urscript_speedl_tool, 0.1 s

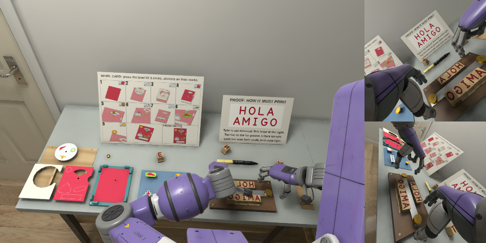R 359 820 436, 0 100 0, -67 0 74, 73, tips 15 4 124, 24 92 126, 6 93 125, -10 40 66. L 166 820 444, 0 100 0, -14 0 -99, 70, tips 15 -6 124, 23 -89 126, 6 -93 125, -10 -40 66. Base. Camera 894, 3 74 67, 100 -5 0

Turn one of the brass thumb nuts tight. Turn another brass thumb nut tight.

speedl(in_tool([0.004, -0.001, 0.015, 0.00, 0.00, 0.00]), a=5) # right
rq_move(122) # right
set_thumb([0.002, 0.041, 0.001]) # right
set_index([0.000, -0.033, 0.001]) # right
set_middle([0.000, -0.033, 0.000]) # right
set_ring([0.000, 0.000, 0.000]) # right
speedl(in_tool([0.003, 0.003, 0.026, 0.04, -0.07, 0.00]), a=5) # left
rq_move(128) # left
set_thumb([0.000, -0.061, -0.002]) # left
set_index([0.000, 0.041, -0.001]) # left
set_middle([0.000, 0.033, 0.000]) # left
set_ring([0.000, 0.000, 0.000]) # left
set_base([0.000, 0.000, 0.00])
